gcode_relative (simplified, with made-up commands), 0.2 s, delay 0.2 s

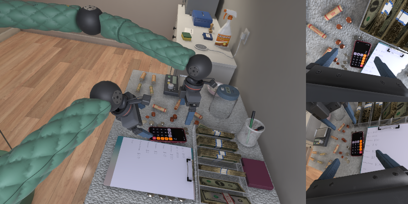R 888 -60 150, 57 39 -72, 29 -92 -26, 110. L 1051 47 120, 0 0 -100, 8 -100 0, 110. Camera 861 -595 664, 7 78 -62, 99 2 13

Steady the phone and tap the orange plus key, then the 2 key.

M2
